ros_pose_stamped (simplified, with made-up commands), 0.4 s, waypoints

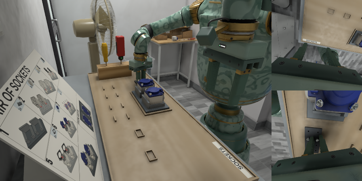R 431 -157 873, 0 0 -100, 94 33 0, 17. L 409 340 1051, 0 -1 -100, 1 -100 1, 62. Base. Camera 699 623 1236, -26 -86 -44, -95 30 -2
right_pose: {position: {x: 0.4313, y: -0.1574, z: 0.8732}, orientation: {x: -0.578, y: -0.816, z: -0.001, w: 0.001}}
right_gripper: {position: 0.0172}
left_pose: {position: {x: 0.4089, y: 0.3400, z: 1.0506}, orientation: {x: 1.000, y: 0.003, z: -0.001, w: 0.006}}
left_gripper: {position: 0.0620}
base: {forward: 0.0000, left: 0.0000, turn_left: 0.000}

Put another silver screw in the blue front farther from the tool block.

right_pose: {position: {x: 0.4317, y: -0.1573, z: 0.8737}, orientation: {x: -0.578, y: -0.816, z: -0.002, w: 0.000}}
right_gripper: {position: 0.0003}
left_pose: {position: {x: 0.4088, y: 0.3402, z: 1.0506}, orientation: {x: 1.000, y: 0.003, z: -0.001, w: 0.006}}
